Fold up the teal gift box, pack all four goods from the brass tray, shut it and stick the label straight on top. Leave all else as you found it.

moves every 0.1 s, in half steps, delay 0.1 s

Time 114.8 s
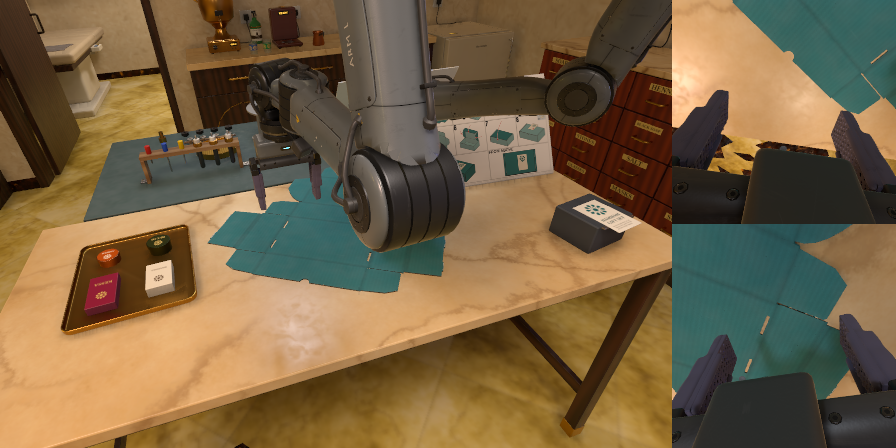C534 R524623467500600500595500531094e600553420 L473598415500600500595500531094e513549334

hold
R501500501 B500500501
R506500502500502500500 B500501503
R513500503 B500501506
R517500505500504500500 B500502510
R522500509500506500500 B500503513
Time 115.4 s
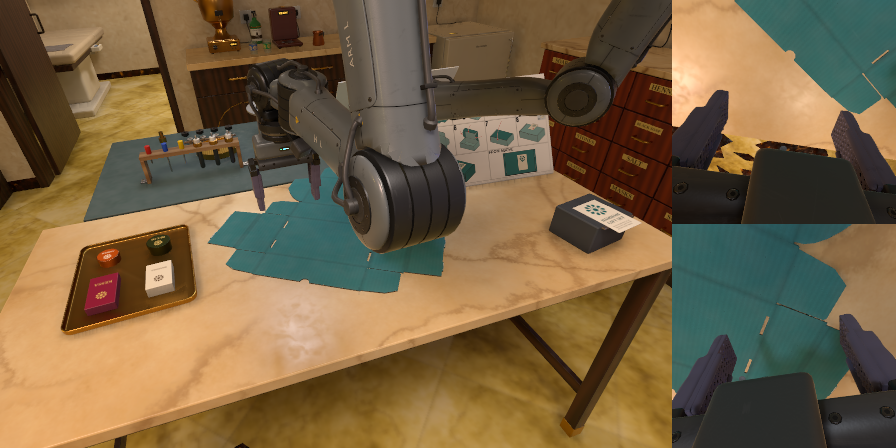C534 R524623467500600500595500531094e600553420 L472598414500600500595500531094e513549333

R525500511500506500500 B500503515
R528500511500506500500 B500504517
R533500511500508500500 B500504519
R535500512500508500500 B500504521
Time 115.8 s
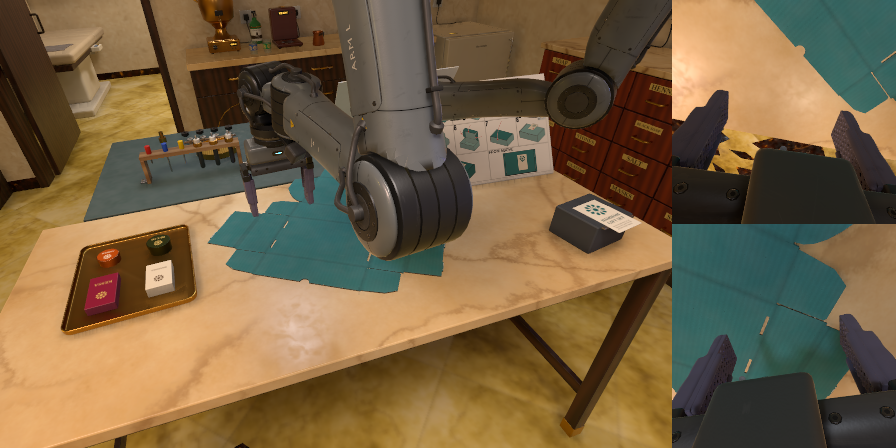C534 R524623467500600500595500531094e600554420 L470598409500600500593500536094e514549331

R536500513500508500500 B500504522
R538500515500510500500 B500505522
R536502513500510500500 B500505522
R533500514500508500500 B500505521
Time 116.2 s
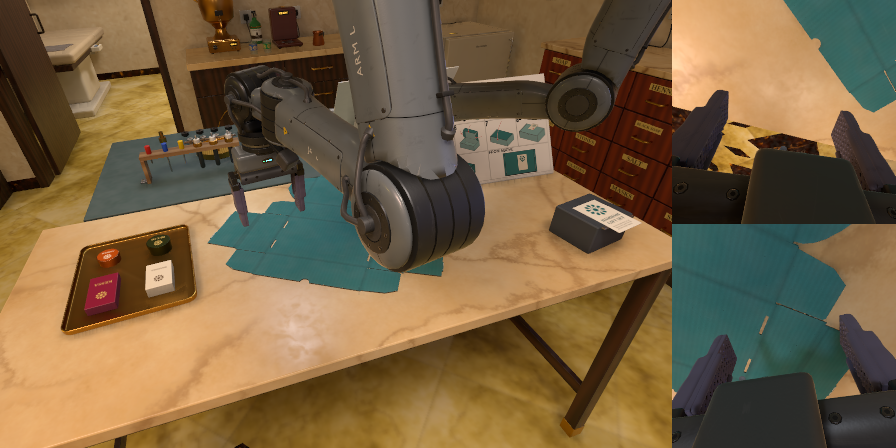C534 R524623467500600500595500530094e600555420 L466598402500600500591500542094e515549327

R533500511500508500500 B500504520
R530500511500508500500 B500503518
R528500511500506500500 B500503516
R523500510501504499500 B501503514
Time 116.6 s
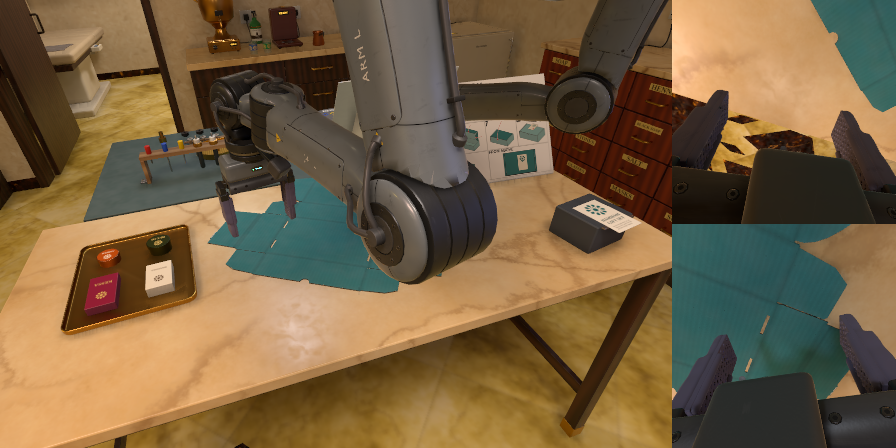C534 R524623466500600500595501530094e600556419 L463598395500600500588500548094e517549323

R517500507500504500500 B501503511
R513500506500504500500 B500502508
R509500502 B500501505
hold
